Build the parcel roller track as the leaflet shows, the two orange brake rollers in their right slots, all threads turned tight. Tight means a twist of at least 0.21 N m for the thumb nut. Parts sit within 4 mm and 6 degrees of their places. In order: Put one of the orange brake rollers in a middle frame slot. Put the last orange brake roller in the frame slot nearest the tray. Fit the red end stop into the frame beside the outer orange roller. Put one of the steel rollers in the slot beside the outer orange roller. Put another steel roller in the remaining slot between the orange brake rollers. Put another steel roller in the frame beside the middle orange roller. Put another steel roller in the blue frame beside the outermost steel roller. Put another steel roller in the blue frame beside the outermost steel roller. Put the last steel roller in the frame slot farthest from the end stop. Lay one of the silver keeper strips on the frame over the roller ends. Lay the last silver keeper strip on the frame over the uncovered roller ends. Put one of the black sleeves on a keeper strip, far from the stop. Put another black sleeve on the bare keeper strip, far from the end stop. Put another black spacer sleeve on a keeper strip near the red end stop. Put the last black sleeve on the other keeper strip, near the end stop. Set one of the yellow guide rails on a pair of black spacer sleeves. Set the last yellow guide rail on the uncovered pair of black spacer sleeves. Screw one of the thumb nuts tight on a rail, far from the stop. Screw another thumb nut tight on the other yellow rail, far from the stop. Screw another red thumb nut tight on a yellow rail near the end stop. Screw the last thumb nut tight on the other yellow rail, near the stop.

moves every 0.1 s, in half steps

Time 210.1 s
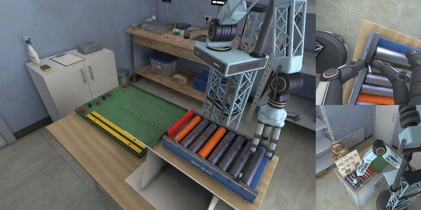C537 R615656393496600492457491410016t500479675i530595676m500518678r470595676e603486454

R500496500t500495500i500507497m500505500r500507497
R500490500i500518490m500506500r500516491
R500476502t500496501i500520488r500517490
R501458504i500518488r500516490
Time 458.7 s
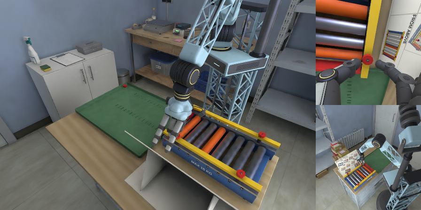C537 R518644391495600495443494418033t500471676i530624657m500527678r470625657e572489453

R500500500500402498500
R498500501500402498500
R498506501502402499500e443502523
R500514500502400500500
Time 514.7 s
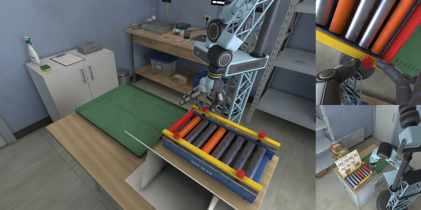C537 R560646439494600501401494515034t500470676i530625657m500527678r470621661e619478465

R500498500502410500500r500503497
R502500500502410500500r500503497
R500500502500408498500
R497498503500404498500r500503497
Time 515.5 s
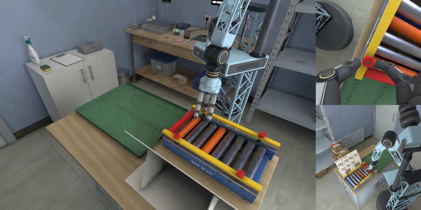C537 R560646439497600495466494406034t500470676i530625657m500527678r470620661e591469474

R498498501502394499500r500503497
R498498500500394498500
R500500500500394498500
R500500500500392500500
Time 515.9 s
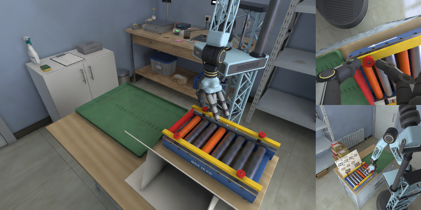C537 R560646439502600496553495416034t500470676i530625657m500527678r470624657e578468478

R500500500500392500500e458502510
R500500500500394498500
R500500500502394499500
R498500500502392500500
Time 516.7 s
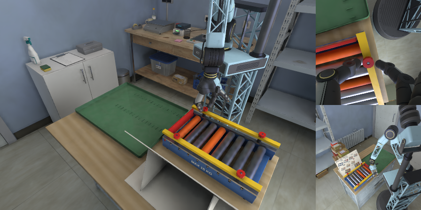C537 R560646439504600503579495561034t500470676i530625657m500527678r470625657e562470482

R502504500502396500500t500501500
R500504500502426500500t500505500m500496500
R498502500500470500500m500495500
R500498500t500505500
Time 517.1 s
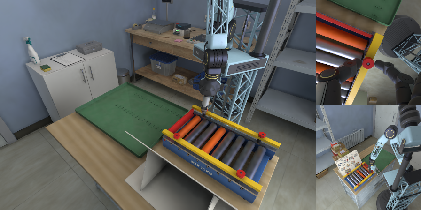C537 R560647439501600505536495593028t500473676i530625657m500524678r470625657e558471482

Rt500504499i500499501m500495499
Rt500511496i500496504m500485494r500494505
Rt500516493i500493506m500476490r500493506
R500500500500500500500t500514495i500491507m500480492r500492506
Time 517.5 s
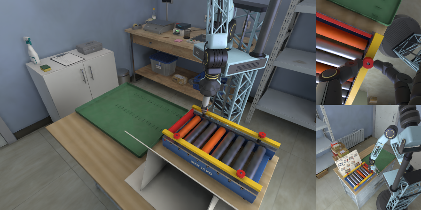C537 R560646439501600505537495593023t500476675i530621660m500522677r470620660e558471482

Ri500490508m500480493r500492506
Ri500493505r500492506
Ri500497502r500492505
Ri500498501m500481493r500492505
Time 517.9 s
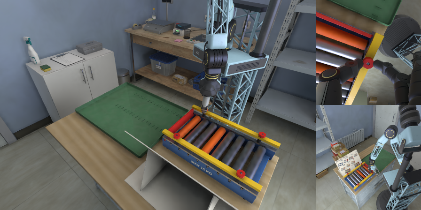C537 R560646439501600505537495593022t500476675i530609669m500522677r470611667e558471482

Ri500497502m500482493r500492505
Rt500512496i500496502r500492505
R500498500i500496502r500492505
Ri500497502r500492504
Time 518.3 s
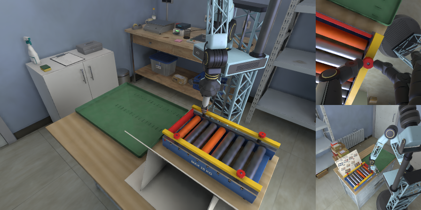C537 R560646439501600505537495593023t500476675i530606671m500522677r470602673e558471482

Ri500495502r500495502
hold
Ri500498501m500483494r500498501
R500498500500514500500i500496502
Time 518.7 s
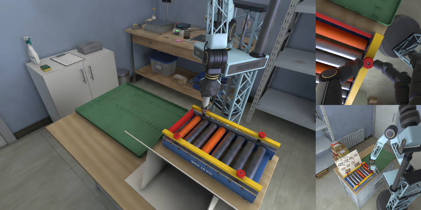C537 R560646439501600505537495593023t500476675i530600674m500522677r470596676e558471482

R500498500498554500500
R500498500498592500500e528494497
R500498500500608500500
R500498500500610500500t500511497i500498501
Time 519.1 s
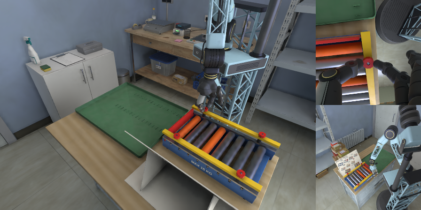C537 R560646439504600503582495557023t500476675i530597676m500522677r470595676e563470481

R500498500500608500500
R500498500498608501500m500484494
R500498500498608501500t500510497
R500498500500608500500i500499500m500485495e542496490
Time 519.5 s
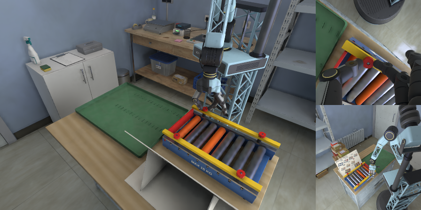C537 R560646439504600498597495478023t500476676i530595676m500522677r470595676e569469480

R500498500500608500500t500509497m500486496
R500498500500608500500m500487496
R500498500498608501500t500508497m500488496
R500500500500608502500t500507497m500489496
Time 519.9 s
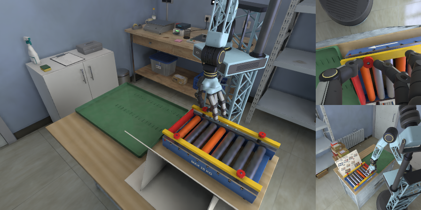C537 R560646439502600495549495413023t500476676i530594676m500522678r470595676e578469478

R500500500500608500500t500507498m500490497e560504482
R498500500500606500500t500506498m500491497
R498498500500604502500t500507498m500490497
R500498500500602502500
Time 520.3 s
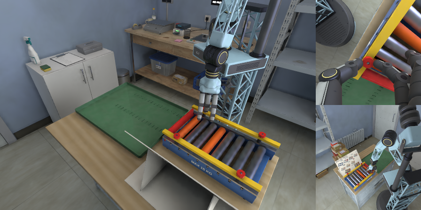C537 R560646439498600495470495405023t500475676i530595676m500522678r470595676e591470474

R500500500500600502500
R498500500500598500500e572518475
R500500500500596500500t500507498m500492497
R500500502500596502500
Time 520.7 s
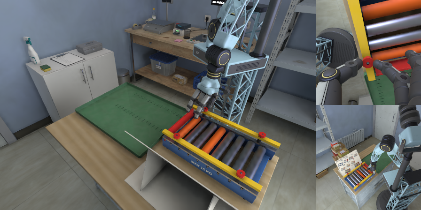C537 R560646439496600497418495443023t500475676i530595676m500521678r470595676e606473469

R500500502500594502500t500506498m500493497e574526477
R500500500500590502500
R498500500500590500500t500507498e568534476
R498500501498590500500m500491497
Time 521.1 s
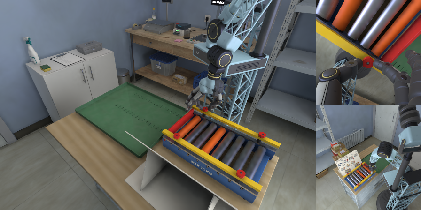C537 R560646439494600501401494510023t500475676i530595676m500522678r470595676e621480464

R500500500500590502500t500509497m500490497e561536478
R500500500500590502500e562540476
R500500500500590500500
R498500501500590500500t500509497m500489496e545540478
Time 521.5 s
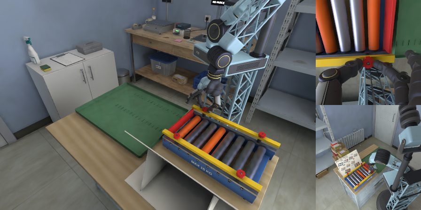C537 R560646439496600504436494577023t500475676i530595676m500522678r470595676e633488459

R498500501500590500500
R500500500500590500500e536538480
R498500500498590500500m500490497
R498500500498590501500e529534483
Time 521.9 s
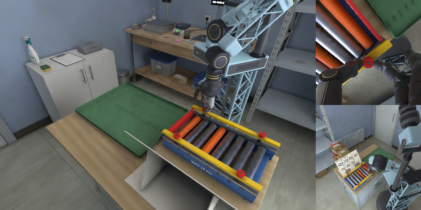C537 R560646439499600506491494599023t500475676i530595676m500521678r470595676e640496455

R498500501500566500500
R500500500500528500500t500507498
R500500502500506500500m500490497
hold
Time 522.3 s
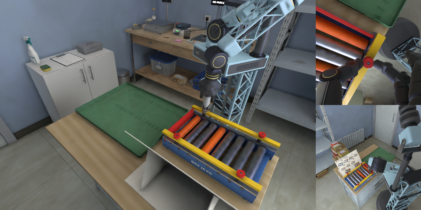C537 R560646439501600505530495595022t500476676i530595676m500522678r470595676e643499453

R500500500t500506498m500491497
Rt500503499m500496499
Rt500500499m500500501
Rt500499500m500501500
hold
Rt500499500m500501499
Rt500498500m500501500
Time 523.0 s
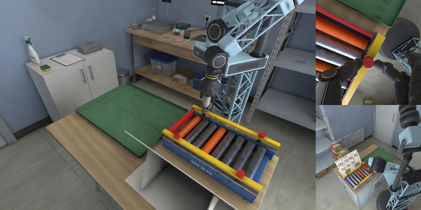C537 R560646439501600505530495595026t500474676i530595676m500524678r470595676e643499453

Rt500495500m500504500
Rt500496500
Rt500498500i500507497r500507497
Ri500517491m500501500r500517491
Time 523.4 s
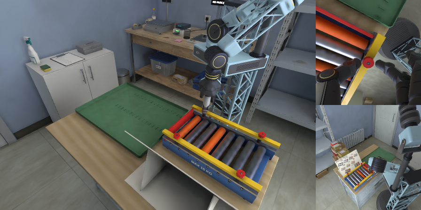C537 R560646439501600505530495595033t500471676i530598675m500527678r470599675e643499453

R500498500500476500500i500520488r500518489
R500496500500436500500i500519487r500515490e484476513
R500496502500412500500i500514489r500513490
R500496502500408500500i500510492r500511491e472464522
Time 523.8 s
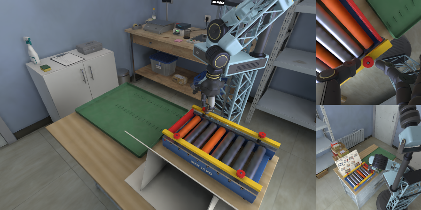C537 R560646439499600505490495599033t500471676i530619662m500527678r470616664e640495456

R500498500500410500500
R502500500502410500500r500505496
R502500500502410500500i500501499e462464521
R500498502500412500500
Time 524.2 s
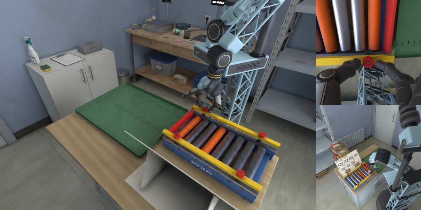C537 R560646439495600504423494563033t500471676i530624657m500527678r470625657e632487460

R500498502500412500500e451462523
R500498502500410500500
R501500502502410500500
R500500502502410500500e441470522
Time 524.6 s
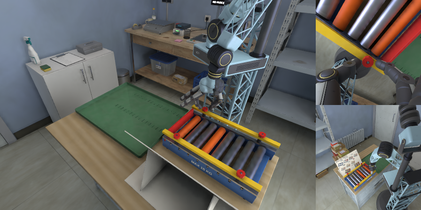C537 R560646439494600501401494509033t500471676i530624657m500527678r470625657e620478465

R500500502500410500500
R500502500500412498500
R498502501500412498500t500501500m500499500e434480516
R498502500500438500500t500504500m500496500
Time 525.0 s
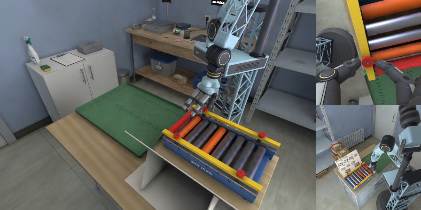C537 R560646439495600497421494439033t500471676i530624657m500527678r470625657e605473470

R502500500500474500500t500505500m500495500
Rt500505500m500495500
Rt500501500m500498500
Rt500507497i500497503m500489496r500498502
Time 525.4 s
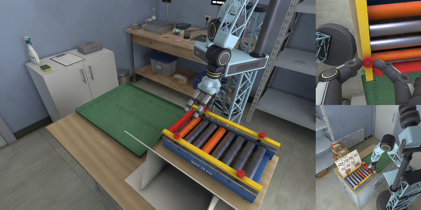C537 R560646439495600497424494435025t500474676i530624657m500523678r470625657e603472470

Rt500513495i500493506m500480492r500494505
Rt500517494i500493506m500476490r500492507
Rt500516494i500492506r500492506
Rt500517494i500492506m500477491r500492506
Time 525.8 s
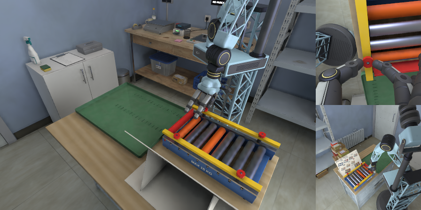C537 R560646439495600497424494435020t500476675i530616664m500520677r470616664e603472470

Rt500516494i500492506m500478491r500492506
Rt500512496i500492505m500484494r500492505
Rt500508498i500492505m500489497r500493504
R498500500500502500500t500504499i500496502m500495499r500498501
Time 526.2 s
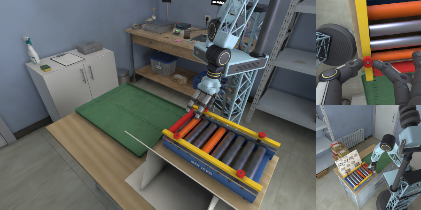C537 R560646439495600497424494435021t500476676i530606670m500520677r470607670e603472470

R498500500500526500500i500501499
R500500500500562500500i500505497r500504498
R500502500500582500500i500506496m500495498r500504497
R500502500500586500500
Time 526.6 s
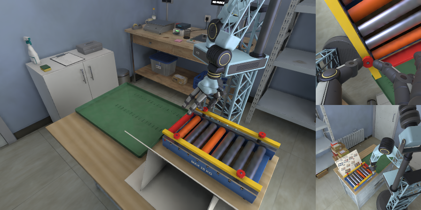C537 R560646439494600499405494468022t500475676i530610668m500521678r470610668e611475468

R500500500498586500500i500503498r500502498e566530477
R500500500500588502500
R500502500500588502500r500502499
R499502498500584500500
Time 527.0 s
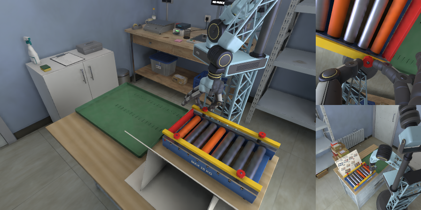C537 R560646439494600502406494534021t500476676i530613666m500521677r470613666e625482463

R498502500500560500500i500501500m500495499
hold
R498502500500504500500
R498502501500500500500i500502498
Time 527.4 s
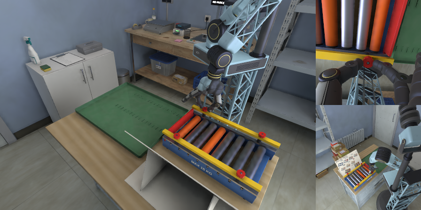C537 R560646439495600503418494558021t500476676i530614666m500521677r470613666e629485461

Ri500504497
R500502500500528500500i500503498
R498504500500566500500i500500499e536532480
R498504501500572500500i500501499
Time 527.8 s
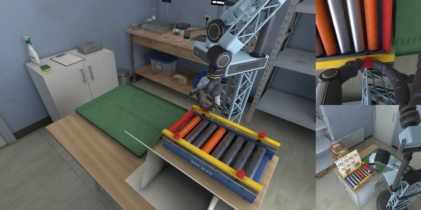C537 R560646439496600504440494580021t500476675i530616664m500521677r470613666e633488460

R501504502500540500500i500499500
R501504502500512500500i500498502
hold
hold
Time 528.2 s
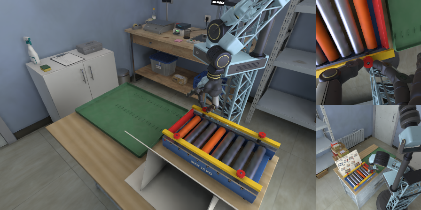C537 R560646439497600505449494586020t500477675i530615665m500521677r470613666e635490458

R500502502t500502499i500499500m500497499
Rt500501500i500501499m500499500
Rt500499500m500501500
hold
Rt500498500m500501500
Rm500501500
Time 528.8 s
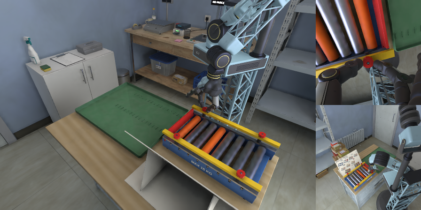C537 R560646439497600505449494586024t500475675i530616664m500522677r470613666e635490458

Rt500496500m500504500
Rt500495500m500504500
Rt500496500
Rt500498500i500504497m500502500r500505496
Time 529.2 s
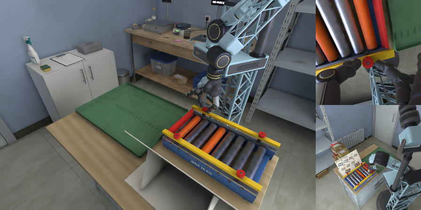C537 R560646439497600505449494586032t500471675i530616664m500526677r470614666e635490458

R500500500500486500500i500506495r500508494e498496501
R500498500500450500500i500507494r500509493
R502496500500420500500r500506495e464464522
R501496502500410500500i500503497m500501500r500503497
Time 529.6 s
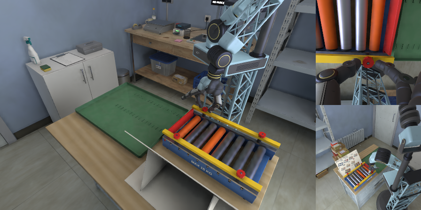C537 R560646439495600503418494557033t500471675i530623658m500527678r470623659e631486461

R501498502500408500500i500502498r500502498
R500498500500408500500e445464523
R498498500502410500500
R501500502502410500500
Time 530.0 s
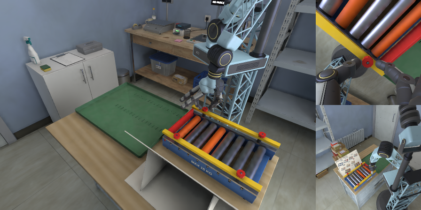C537 R560646439494600500400494500034t500471675i530624657m500527678r470624657e619478466

R500500502500410498500
R498498501500410498500
R500498502500408500500e436478523
R502500500500406500500
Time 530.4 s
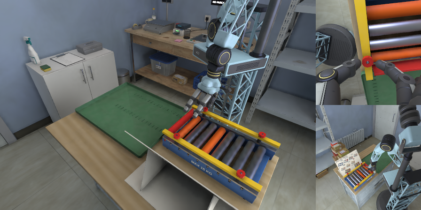C537 R560646439495600496430494429034t500471675i530624657m500527678r470624657e604472471

R500500500502406499500
R498498501502404499500
R500500502500400498500
R500504502500428500500
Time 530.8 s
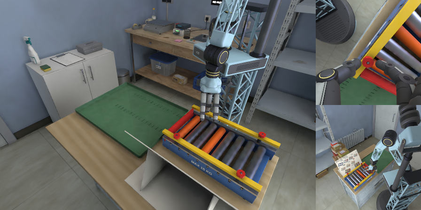C537 R560646439499600495495495400034t500471675i530624657m500527678r470624657e590469475

R498510500500472500500
R502510499t500503500m500497500
R498506500t500507500m500493500
Rt500510500m500490500
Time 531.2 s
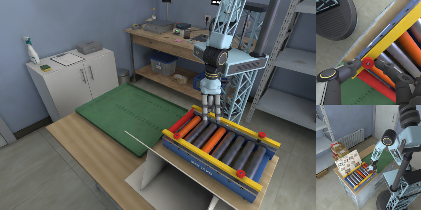C537 R560648439499600495500495400027t500473676i530624657m500524678r470624657e586470474

Rt500502499i500499501m500496499
Rt500510496i500495504m500483493r500495504
Rt500521491i500493506m500468484r500493506
Rt500526488i500492506m500463480r500492506
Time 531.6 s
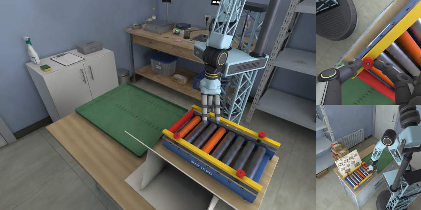C537 R560648439499600495500495400023t500475675i530619661m500522677r470619661e586470474

Ri500492506m500464481r500492506
R502498500t500527488i500492506m500462480r500492506
Ri500492505r500492505
Ri500492505r500492505
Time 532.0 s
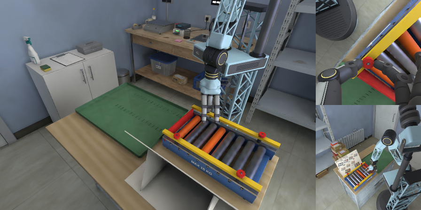C537 R560648439499600495500495400023t500475675i530609668m500522677r470609668e586470474

Ri500492505r500492505
Ri500492505r500492505
R502498500498530500500i500492504r500492505
R502498500498574500500i500491504r500493504e546506489
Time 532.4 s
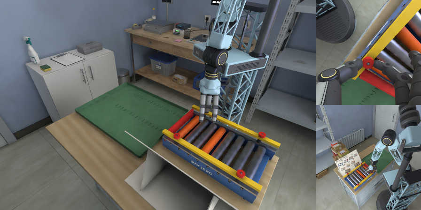C537 R560648439498600495484494402022t500476675i530600674m500521677r470600674e587470474

R502498499500572500500
R505498497500536500500
hold
R500498500
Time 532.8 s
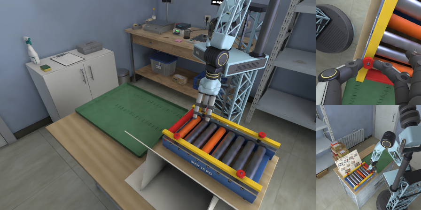C537 R560648439497600495460494409021t500476675i530595676m500520676r470597676e593471472

Rt500525490i500499501m500464482
Rt500512496m500482493
Rt500499500i500501500m500499500
Ri500500499m500501500
hold
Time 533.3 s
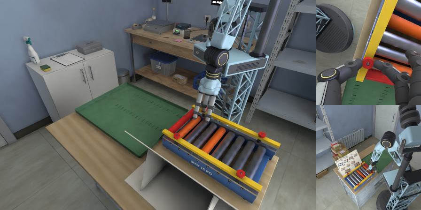C537 R560648439497600495460494409025t500474675i530595676m500522677r470597676e593471472

Rt500500499
Rt500499500i500503499m500501500r500502499
Rt500499500m500502500
Rt500499500
R500500500500472500500
